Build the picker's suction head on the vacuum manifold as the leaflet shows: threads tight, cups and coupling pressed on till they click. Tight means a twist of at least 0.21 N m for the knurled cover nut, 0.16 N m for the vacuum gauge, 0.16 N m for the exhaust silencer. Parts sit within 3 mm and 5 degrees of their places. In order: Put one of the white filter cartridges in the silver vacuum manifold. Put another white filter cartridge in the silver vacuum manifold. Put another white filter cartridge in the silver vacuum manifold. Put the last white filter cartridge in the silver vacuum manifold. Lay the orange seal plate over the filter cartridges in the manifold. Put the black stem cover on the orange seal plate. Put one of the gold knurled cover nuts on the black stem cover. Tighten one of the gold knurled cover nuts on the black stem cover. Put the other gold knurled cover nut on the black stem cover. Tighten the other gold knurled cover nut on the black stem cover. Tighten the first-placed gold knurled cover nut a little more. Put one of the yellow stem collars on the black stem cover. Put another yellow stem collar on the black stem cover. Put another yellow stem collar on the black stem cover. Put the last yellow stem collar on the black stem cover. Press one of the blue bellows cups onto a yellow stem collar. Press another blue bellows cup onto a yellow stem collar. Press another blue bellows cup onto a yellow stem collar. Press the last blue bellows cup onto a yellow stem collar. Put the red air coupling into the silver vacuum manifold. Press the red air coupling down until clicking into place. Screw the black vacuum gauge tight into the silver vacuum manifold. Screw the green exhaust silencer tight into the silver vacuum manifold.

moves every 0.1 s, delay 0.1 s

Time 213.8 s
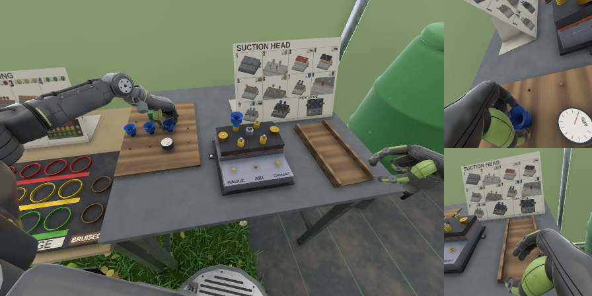C549 R606602317429570507510499600037t515521624i523573625m507573625r490540566l479539559e625588218 L450616381500600500423500437018t516476625i515430626m506457574r490460566l479461559e393559302 E510549

Lt500493498i501507498m500500498r500499498l500500499
Lt500488497i501511497m500500497r500500497l501500497
Lm500500497
L500494499i501511497m500500497r500500497l501500497
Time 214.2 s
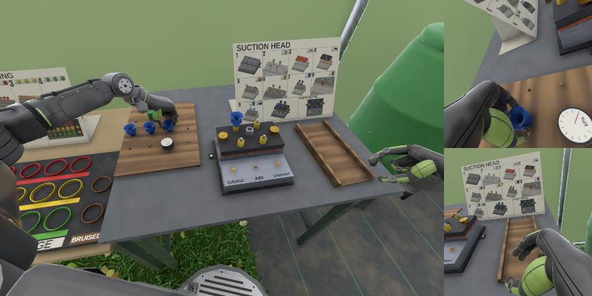C549 R606602317429570507510499600037t515521624i523573625m507573625r490540566l479539559e625588218 L450616381500600500423500437015t515475624i515432625m507457572r490460564l479461558e393559302 E510549

L501485499m500500497r500500497
L507476498m500500497l500500498
L518470496i502510498m500500497r499500497l500500498
L529468494e507484507
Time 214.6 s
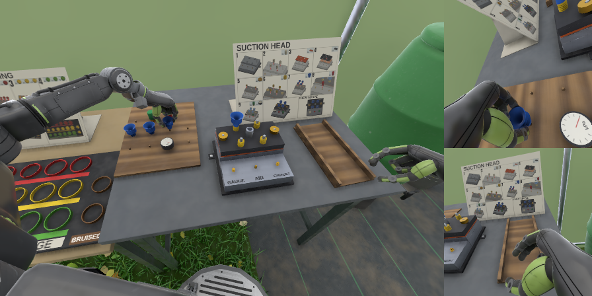C549 R606602317429570507510499600037t515521624i523573625m507573625r490540566l479539559e625588218 L451610381500600500423500437014t515473624i515433625m507457568r491460561l479461555e393557302 E510549

L537468493m500500497r500499497l500499498
L541469492
L543471491t501489498m500499497r500499498l500499498
L543473491
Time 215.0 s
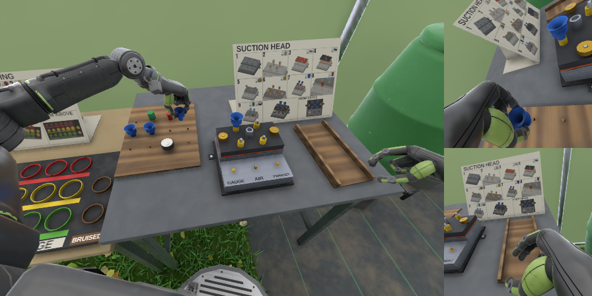C549 R606603317429570507510499600037t515521624i523573625m507573625r490540566l479539559e625588218 L466598378499600500423499437013t515473624i516434625m507457565r490459558l479460553e398551306 E510549

L544475491e522485514
L544477491i501510497m500499499r500498499l500499499e526484515
L545478490e527487514
L546480490e529487513
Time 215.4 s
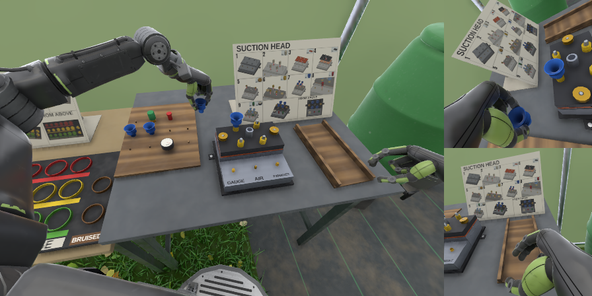C549 R606603317429570507510499600037t515521624i523573625m507573625r490540566l479539559e625588218 L486586374499600500423499437012t515472624i516434625m507455563r490459556l478459551e407545313 E510549

L547480491
L547485491
L548488490
L547494490e538492509
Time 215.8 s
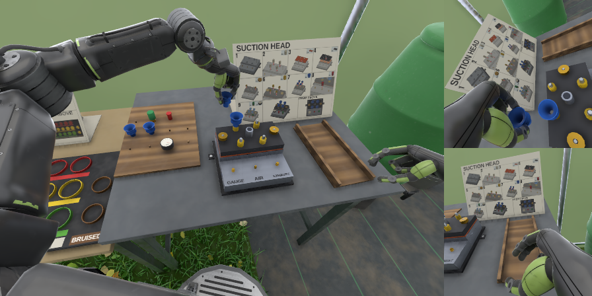C549 R606602317429570507510499600037t515521624i523573625m507573625r490540566l479539559e625588218 L507579370499600500423499437012t515472624i516434625m507455562r490457556l478458551e422539318 E510549

L547501490e538494507
L538511491
L524521494
L512523497
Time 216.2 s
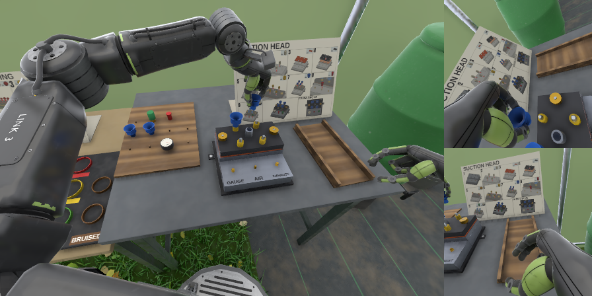C549 R605603317429570507510499600037t515521624i523573625m507573625r490540566l479539559e624588218 L527580366499600500423499437012t515472624i516434625m507455562r490457556l478458551e437538322 E510549

L503518498
L499511499
L499504499
hold
